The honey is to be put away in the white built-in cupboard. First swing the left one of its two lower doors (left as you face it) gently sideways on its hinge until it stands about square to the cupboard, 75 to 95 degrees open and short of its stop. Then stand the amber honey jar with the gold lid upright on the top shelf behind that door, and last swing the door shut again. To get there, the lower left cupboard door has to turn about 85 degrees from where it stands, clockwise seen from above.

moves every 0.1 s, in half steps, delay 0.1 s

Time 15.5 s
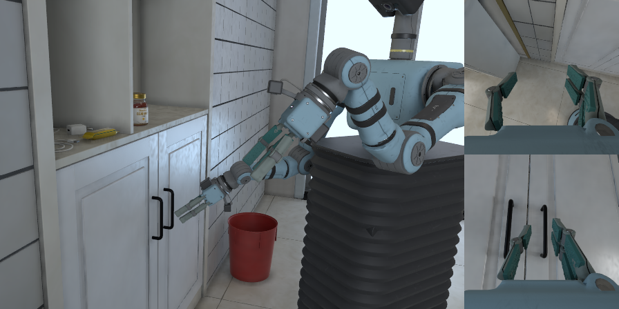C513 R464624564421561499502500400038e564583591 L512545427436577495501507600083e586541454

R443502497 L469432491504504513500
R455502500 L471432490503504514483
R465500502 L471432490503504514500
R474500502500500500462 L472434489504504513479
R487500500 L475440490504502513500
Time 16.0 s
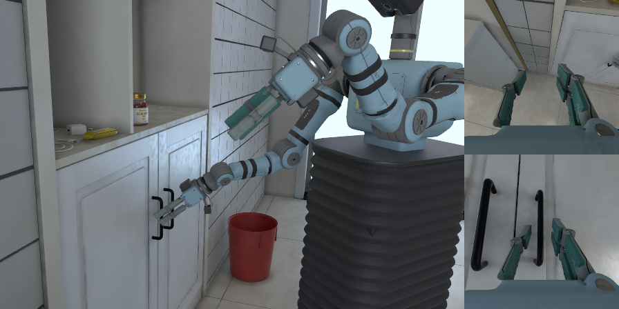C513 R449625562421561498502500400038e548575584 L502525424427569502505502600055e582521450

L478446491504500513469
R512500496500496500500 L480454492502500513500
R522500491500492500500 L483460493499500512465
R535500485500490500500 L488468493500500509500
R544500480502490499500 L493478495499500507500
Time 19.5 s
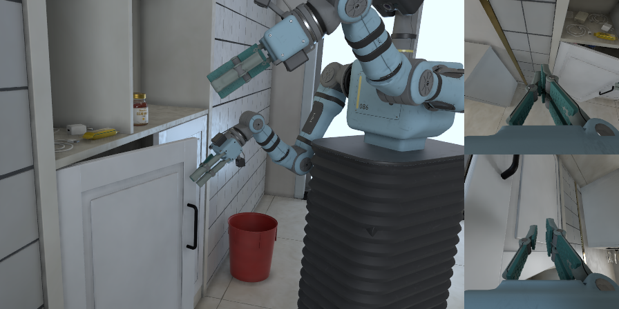C513 R478580531438567460554500416016e554578579 L496510421420559505507500600000e582508450

R465414452504466494500
R459414458505466493496
R450416467504468494500
R441422480503472496500
R428436504502480499500
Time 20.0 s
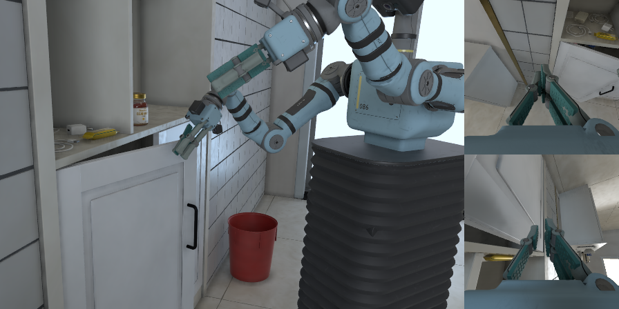C513 R465558520456573448577500436012e530556572 L496510421419559505507500600000e582508450

R419452525498488501496
R415476535497492504500
R418502534497492504494
R442530513497492504500
R463548494498492505500
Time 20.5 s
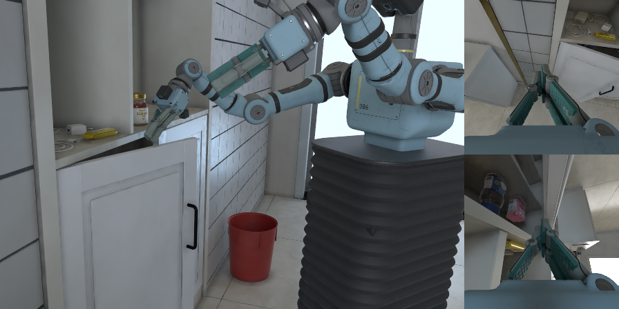C513 R444556526464573442584498445000e519536575 L496510422419559505507500600000e582508450

R482546487500492504500
R493538486501494502500
R497520490501498502500
R499508498
hold
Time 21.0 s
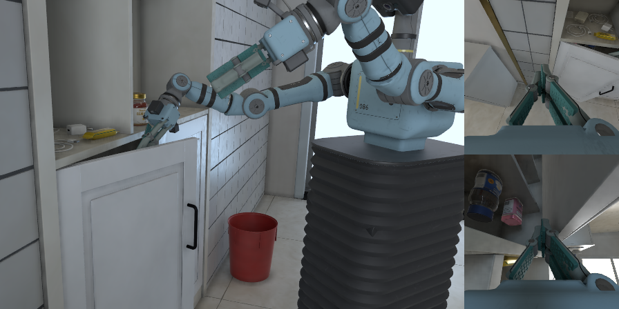C513 R442564524466572440587499450000e519534574 L496510421420559505507500600000e582508450

R498500501
hold
hold
R510500493
R519500488
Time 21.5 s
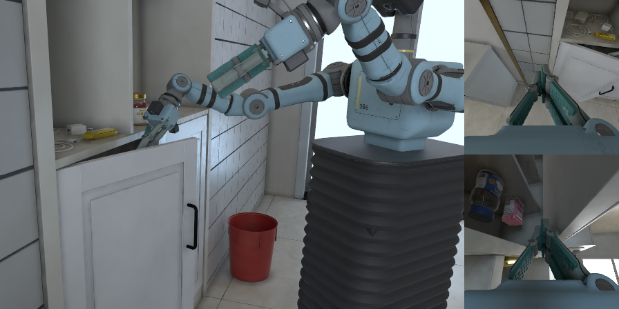C513 R443564523465572440586500449000e519536573 L496510421420559505507500600000e582508450

R526498485498500501500
R533500481496500502500
R541502475496498502500
R548500470496498502500
R550502466494496501500
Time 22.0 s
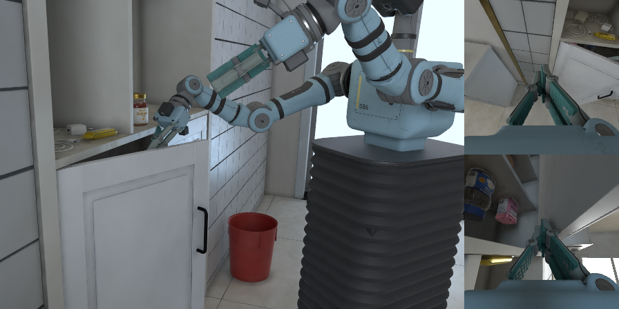C513 R451564519464571439586501449000e523545573 L496510422420559505507500600000e582507450

R549502464494496501500
R548502461496496500500
R547502459496494500500
R546500457496492500500
R542500455496492502500
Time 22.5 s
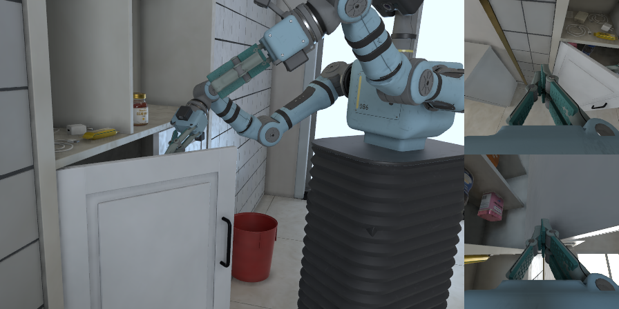C513 R465564507464567435588500452000e531556568 L496510422420559505507500600000e582507450

R541500453498494501500
R541500453497492499500
R538500450497490499500
R535500449498492501500
R534498447498492501500
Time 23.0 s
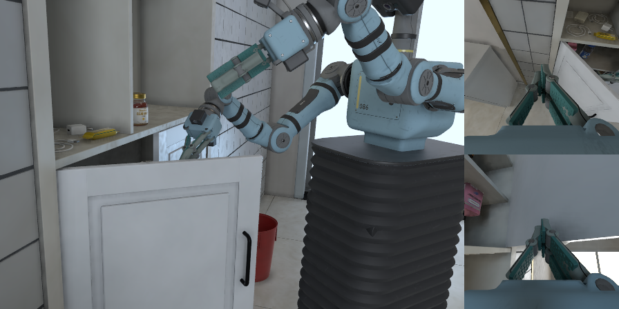C513 R475564494468565431591500458000e538559559 L496510422420559505507500600000e582508450

R533498446498490501500
R530498443497488499500
R527500442497488499500
R523500442498488501500
R520498446498490501500
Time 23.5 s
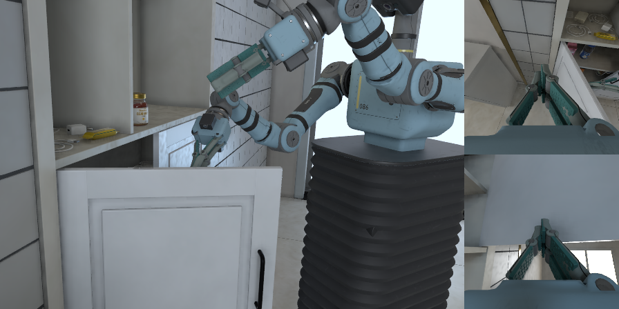C513 R483564478475564428595500468000e541555549 L496510421420559505507500600000e582508450

R515498450498490501500
R512498456500490500500
R510498462500492500500
R507498465498494501500
R503498470498494501500
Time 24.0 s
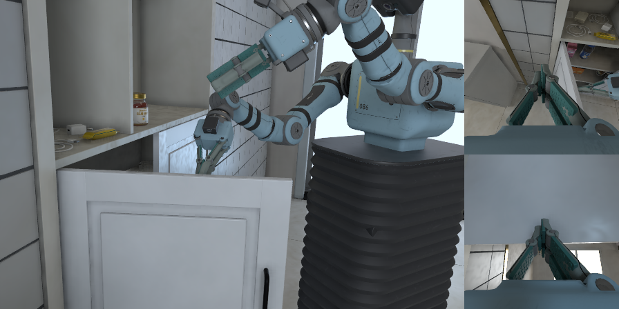C513 R486564467481565426597500475000e541549544 L496510421420559505507500600000e582508450

R503498474500494500500
R503498479500496500500
R502498481500496500500
R501498484500496500500
R499498485
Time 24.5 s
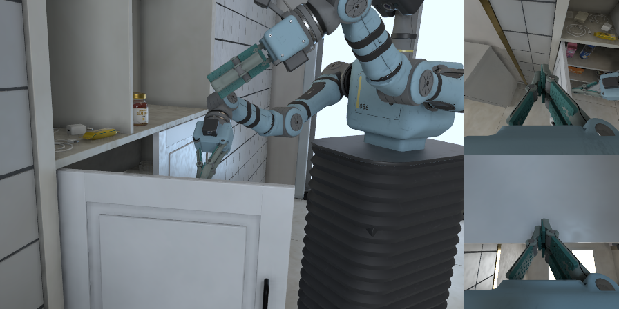C513 R487564459486565425598499481000e540542540 L496510421420559505507500600000e582508450

R498498487498498501500
R499500489
R500500496501498502500
hold
R500500500500500500500
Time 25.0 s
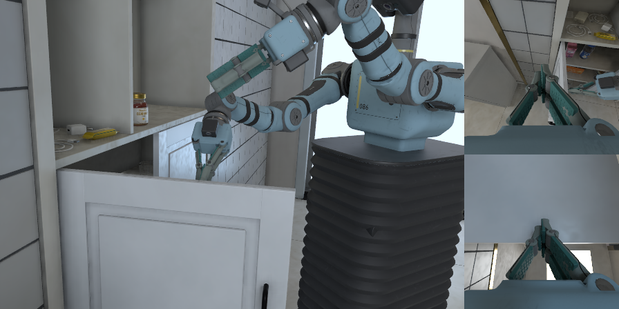C513 R487564457486565425598500482000e539539539 L496510421420559505507500600000e582508450

hold
hold
R489494519500504500514
R478488540500510500531
R467482559500516500500
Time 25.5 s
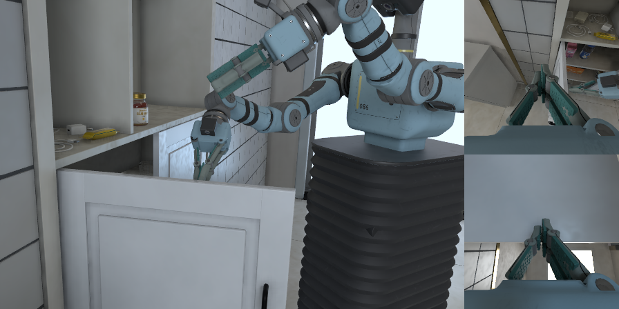C513 R484563461484564425598500479015e539541541 L496510421420559505507500600000e582508450

R460480573498520501525
R459478585497526499500
R462476590497530499508
R464478589498532501500
R463478592496532502506
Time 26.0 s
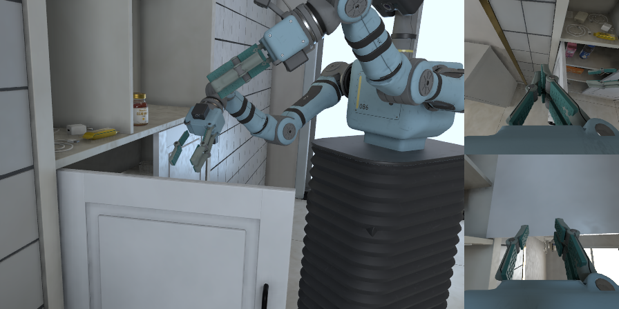C513 R475557481467563429591500458047e538550549 L496510421420559506507500600000e582507450

R463478592496534502500
R464476594498534501506
R464476594499534503500
R463476596499536503506
R463476596499536503500
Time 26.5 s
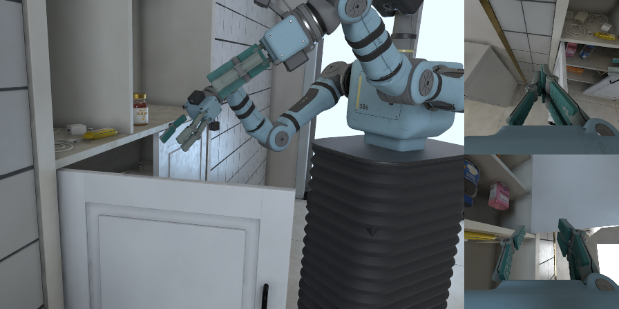C513 R465550507445559441573500432062e535557561 L496510421420559506507500600000e582507450

R466476593499536503506
R465476596499536503500
R465476596497536504508
R464474598498536505500
R467474595500536504509
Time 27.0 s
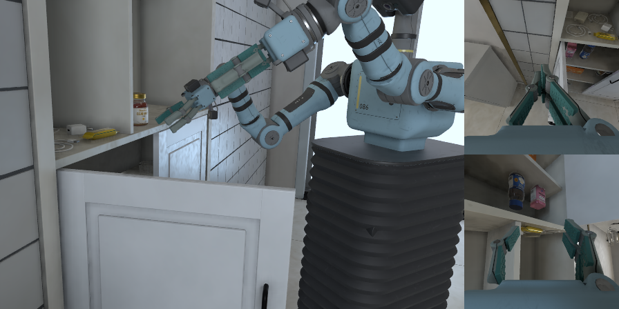C513 R455543535426556463544499410081e530558577 L496510421420559505507500600000e582508450

R466474597500536504500
R466474597500536504511
R468476594501536506500
R469476591501534506508
R474478578500530504500
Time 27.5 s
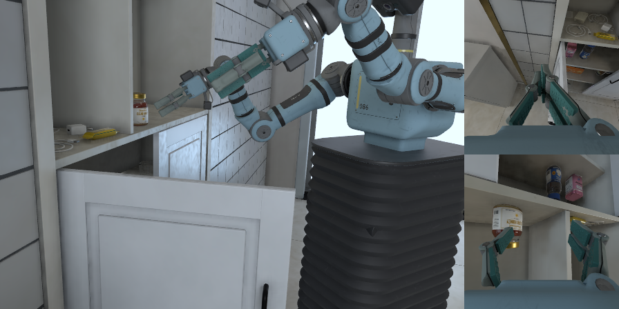C513 R446537561416552488514500401104e526553588 L496510421420559505507500600000e582508450

R479482566500524504504
R486486552502520504500
R489490537502516504500
R493494521
hold
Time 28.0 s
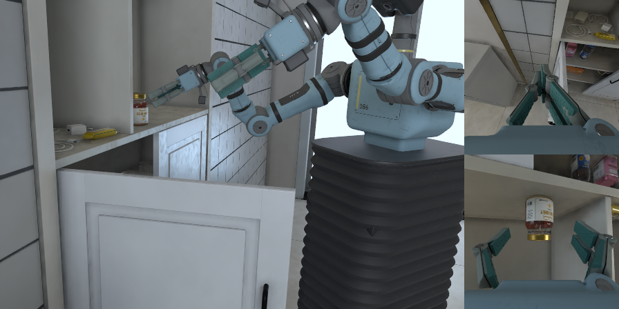C513 R442534573414550501499500400108e525551593 L496510421420559505507500600000e582508450

hold
hold
R484510499
R464520500
R452528502
R447532502
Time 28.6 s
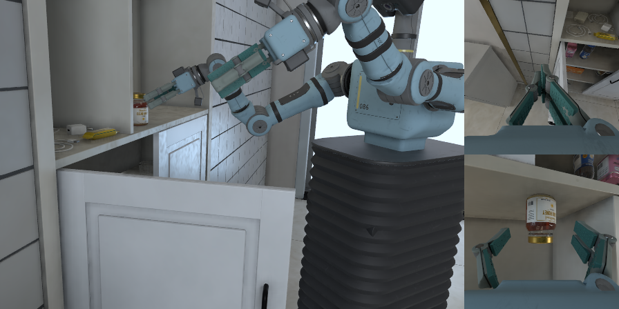C513 R437536573414550501498500400109e524550591 L496510421420559505507500600000e582508450

R449532501
R460524500
R469518500
R480512501
R491506500
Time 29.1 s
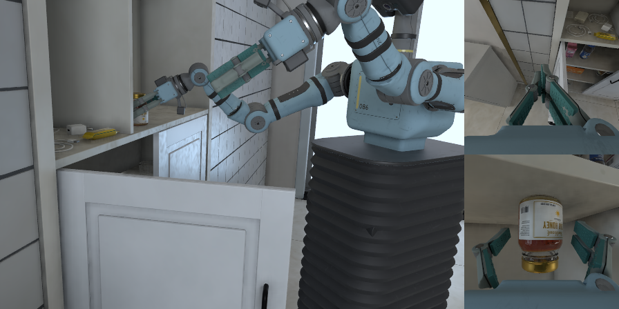C513 R425543573414551501498500400109e522547588 L496510421420559505507500600000e582508450

hold
R500500500
R501500502500500500460
R501500502500500500460
R500500500500500500460
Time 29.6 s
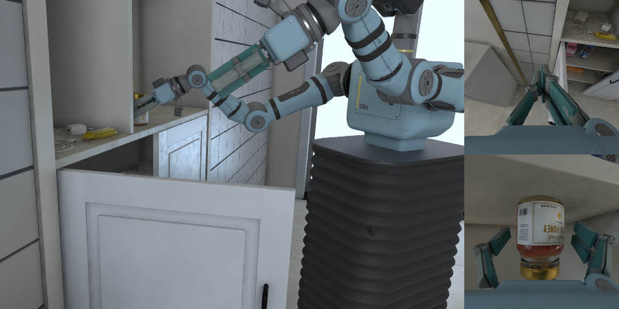C513 R424544573413550501499500400097e522547588 L496510421420559505507500600000e582508450

R500500500500500500460
hold
hold
R502496499
R500482500
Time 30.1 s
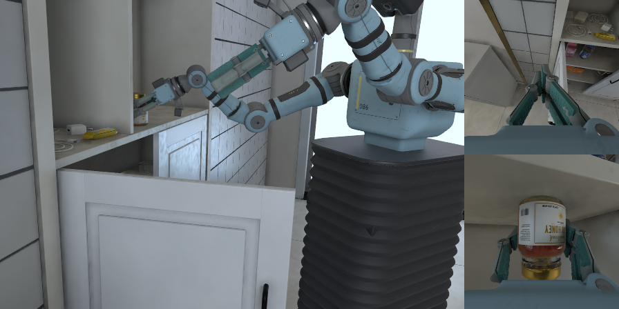C513 R424544573414550501499500400067e522547588 L496510422420559505507500600000e582508450

R504462498
R525446488498502501500
R550440475
R567442464501504502500
R574450456500506500500
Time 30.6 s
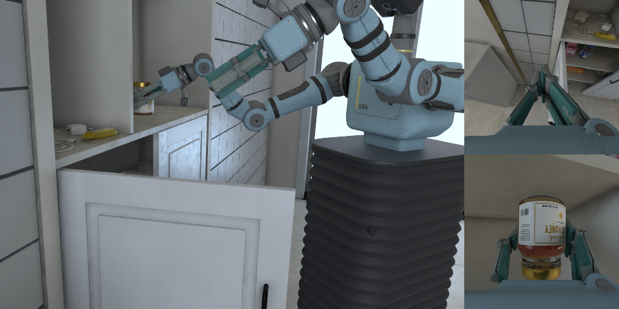C513 R433532569413550502497500400067e522546584 L495510422420559505507500600000e582507450

R576458456500506500500
R571464458502506499500
R565470464
R554474469499504498500
R544476476
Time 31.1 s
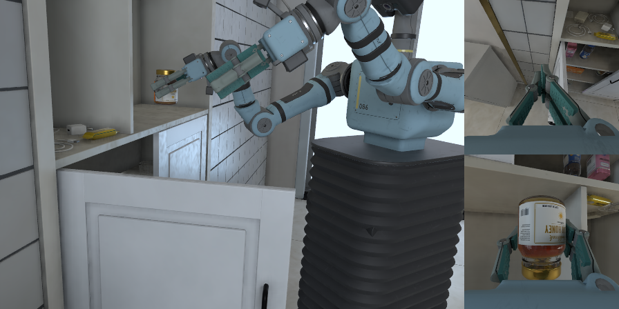C513 R452523558414550506493500400067e525548570 L495510421420559505507500600000e582507450

R531482482
R515490490500502500500
R505494497
hold
hold
